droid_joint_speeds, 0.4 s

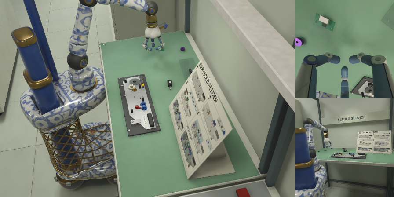R joints -14 18 -37 100 11 66 93, 475 -121 65, -1 -1 -100, -49 -87 1, 25, tips 0 -21 132, 18 10 132, -18 10 133. Torso joints 405. Base. Camera -354 -1441 1093, 37 64 -67, 83 -55 -7

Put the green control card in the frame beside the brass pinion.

[0.01, 0.51, 0.21, -0.67, 0.19, 0.20, 0.04, 0.82, 0.000, 0.000, 0.000, 0.000, 0.000, 0.000, 0.000, 0.000, 0.000, 0.000, 0.000, 0.000, 0.000]
